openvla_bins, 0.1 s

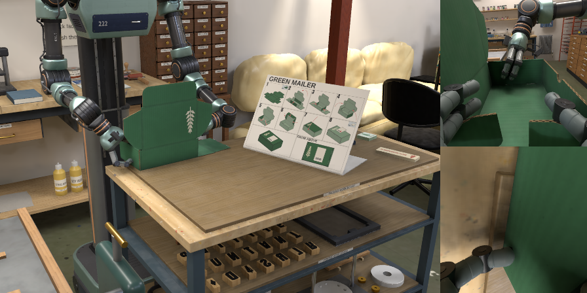R -296 55 1660, 62 73 29, 58 -67 47, 7, tips 0 -8 125, 12 18 130, -12 15 133. L -158 -49 1764, -80 30 -52, -58 -17 79, 75, tips 0 45 146, 12 -47 147, -12 -46 147. Base. Camera 636, 0 -94 -33

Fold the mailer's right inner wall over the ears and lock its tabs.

133 126 130 128 128 128 0 128 129 125 128 128 128 128 130 130 133 127 130 128 128 128 160 128 128 128 128 128 128 128 128 128 128 123 128
